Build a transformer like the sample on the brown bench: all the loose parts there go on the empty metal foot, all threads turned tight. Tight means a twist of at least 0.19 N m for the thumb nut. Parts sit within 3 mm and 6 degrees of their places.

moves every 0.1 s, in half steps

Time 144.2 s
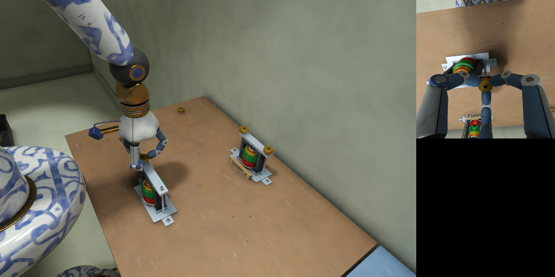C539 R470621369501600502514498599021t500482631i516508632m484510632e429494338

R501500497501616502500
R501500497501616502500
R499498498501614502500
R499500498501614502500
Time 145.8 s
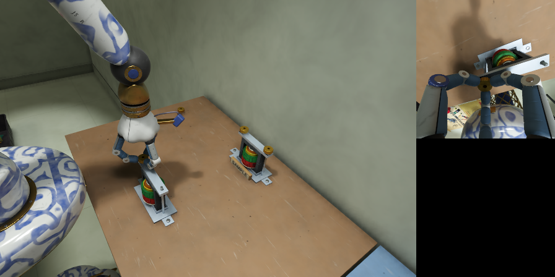C539 R470622368501600501462501407020t500481632i515508631m484509632e424495348

R499498498500526500500
hold
Rt500507496i491496495m511496494
Rt500505497i493497496m508497495
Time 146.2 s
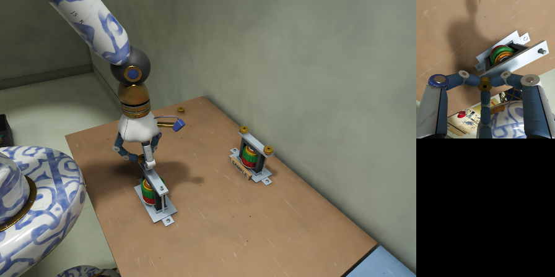C539 R470622368500600501452501412020t500481632i515508632m484509632e424495348

R500498500500496500500t500502499i497499499m503499499
R500498500500490500500t500499500i500501500m499500500
R498498501502474499500t500499500i501501500
R498498501501454497500t500498500i502501500m499501500
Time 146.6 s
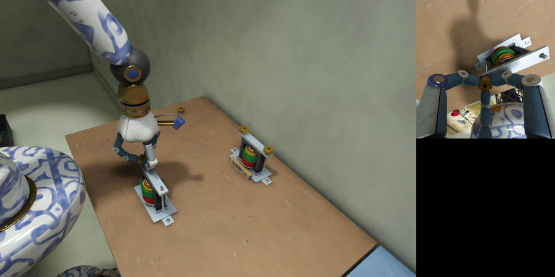C539 R470621368501600502464502407024t500479632i517510632m483509633e424495348

R500500500499424498500t500497500i502501499m498501500
R500500500498398501500i502501499m498502500
R500500500500388500500
R500500500500386500500i502500500m498501500
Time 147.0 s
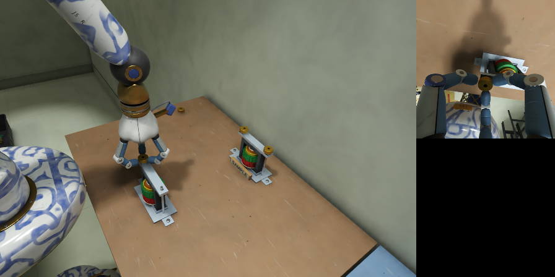C539 R470621368501600501535501406029t500476632i518511631m481511633e425494346

R500500500499384498500i502501501
R500500500500384500500
R500498500500384500500
R500498500500386500500
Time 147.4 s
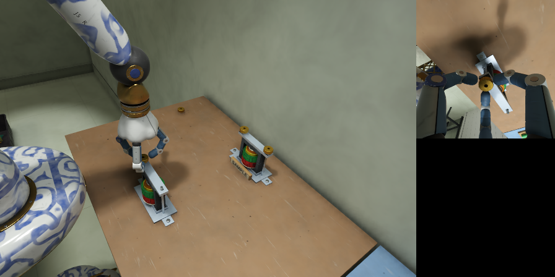C539 R470621368501600501594500465031t500476632i520511632m480511633e426494343

R500500500499386498500
R500500500500384500500
R500500500500384500500
R500500500500386500500
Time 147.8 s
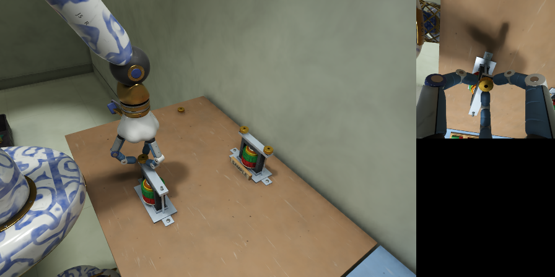C539 R470621368501600501588499547031t500476632i520511632m480511633e428494341

R500500500499386498500
R500500500499384498500
R500498500500384500500
R500498500500386500500
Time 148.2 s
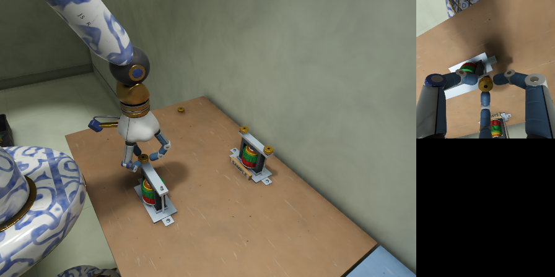C539 R470621368501600501523498597031t500476632i520511632m480511633e429494339

R500500500499386498500
R500500500499384498500
R500500500500384500500
R500500500500384500500
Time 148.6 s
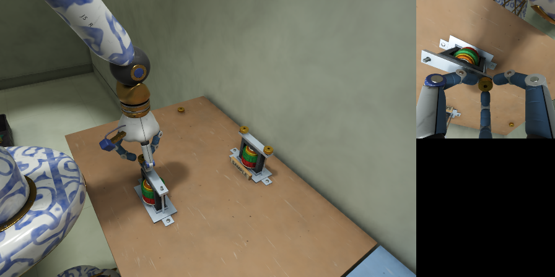C539 R470621368501600501451499587031t500476632i520511632m480511633e431494337

R500500500499386498500
R500500500499386498500
R500500500499386498500
R500500500499392498500
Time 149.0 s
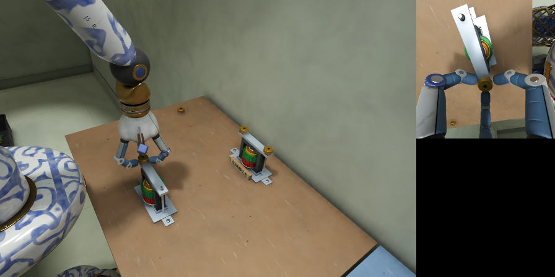C539 R470621368501600501401501511031t500476632i520511632m480511633e432495334

R500498500500432500500
R500498500500474500500
hold
hold
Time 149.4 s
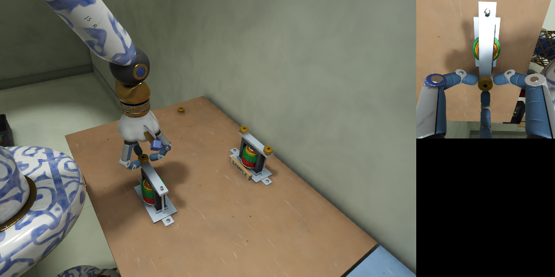C539 R470621368501600501400501490031t500476632i520511632m480511633e433495333

R500500500500504500500t500503500i498499500m503499500
R501502502500508500500t500505500i496498500m505498500
R501502502500524500500
R500500500500546500500t500504500i496498500m504497500
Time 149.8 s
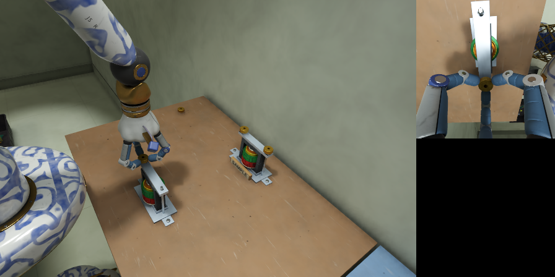C539 R470622369501600501400501498024t500480632i518510633m483510633e433495333

R500500500501576502500t500498501i500501500m504497500
R500500500501602502500t500501499i496498498m504497498
R500500500500614500500t500505497i492496495m507496494
R500500500500616500500t500508495i489494493m510494492
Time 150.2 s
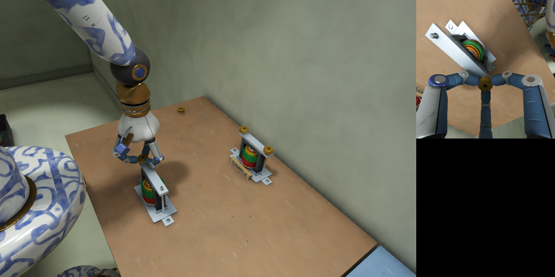C539 R470622369501600501428500570021t500480632i517509632m485509632e432495336

R499500498501616502500
R499498498501616502500
R499498498501614502500
R499498498500614500500
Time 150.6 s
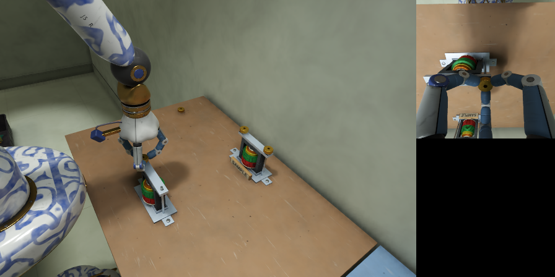C539 R470622369501600502505498600021t500481632i516509632m485509632e430495338

R499498498500616500500
R498500501501616502500
R498500501501616502500
R498498501501616502500
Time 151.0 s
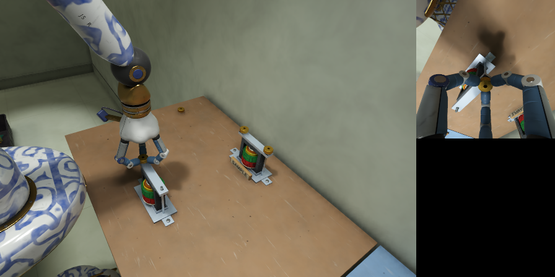C539 R470622369501600501578499562021t500481632i516509632m485509632e429494341

R498498501500616500500
R498500501500616500500
R498498501500614500500
R498498501501614502500
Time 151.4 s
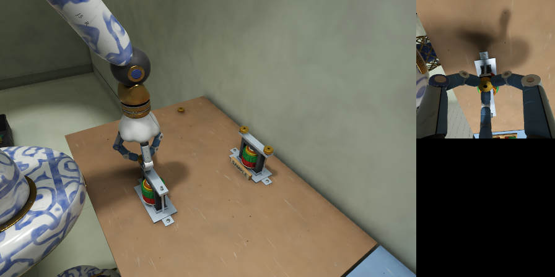C539 R470622369501600501598499482021t500481631i516509632m485509632e427494343

R498500501500616500500
R500498500500616500500
R501498502502616499500
R501498502502616499500
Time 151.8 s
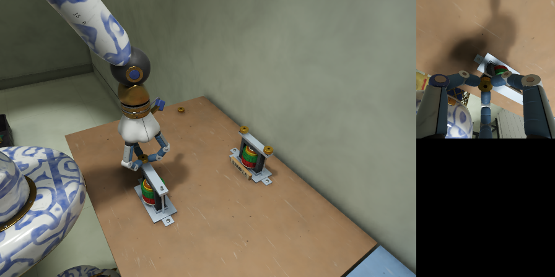C539 R470622369501600501551501414021t500481631i516509632m485509632e426495346

R501498502500616500500i492494494
R501500502501614502500
R501498502500614500500
R501498502500608500500
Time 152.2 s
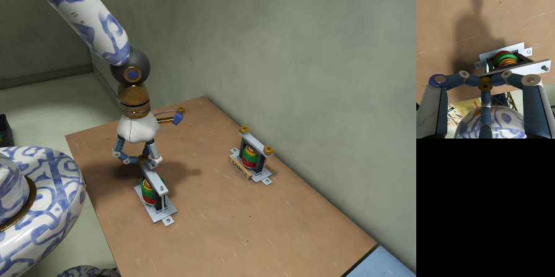C539 R470622369501600501470501405021t500481631i516509632m485509632e424495348

R503498501500570500500e499500503
hold
R502498499
hold
Rt500505497i493495495m507495495
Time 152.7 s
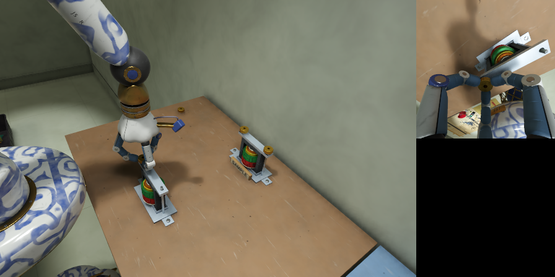C539 R470622369501600501451501413021t500481631i516509632m485509632e424495349

Rt500502499i498498499m503498499
R503496501500492500500t500499500i501500500m500501500
R503496501500476500500t500499500i501501500m499501500
R502498499500454500500t500498499i502501499m499501499
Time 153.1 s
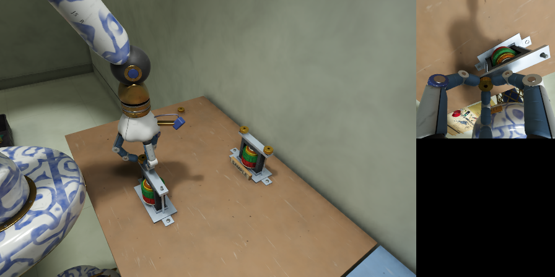C539 R470622369501600501462501408024t500480632i518510632m483510633e424495348

R502500499500424500500t500497500m499501499
R502500499500398500500i502501500m498501499
R500500500499386498500
R500500500499384498500
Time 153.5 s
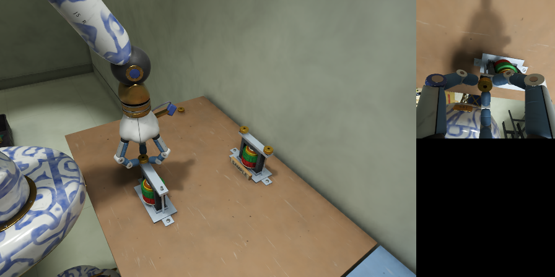C539 R470622369501600501524501403028t500477632i519511632m481511632e425495346

R500500500500384500500m499501500
R500498500500386500500
R500498500500384500500i501501501
R497500499500384500500t500500501
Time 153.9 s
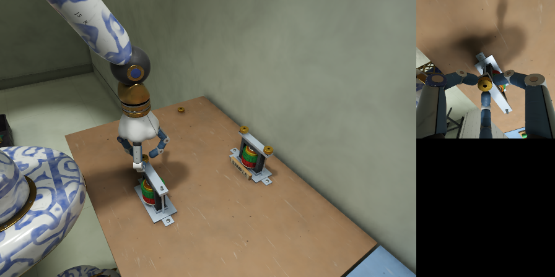C539 R470621369501600501589500454030t500477632i520511632m480512632e427494344

R500500500500384500500
R500500500500386500500m499500500
R500500500499386498500
R500500500499384498500
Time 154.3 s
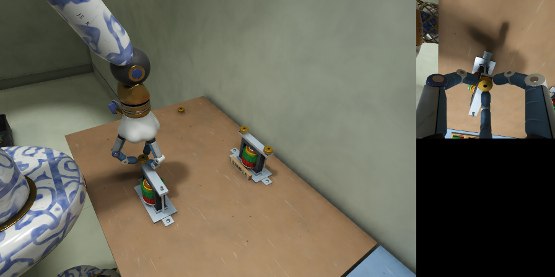C539 R470622369501600502589498546031t500477633i520511633m480512632e428494341

R500500500500384500500
R500500500500384500500
R500500500499386498500
R500498500499386498500
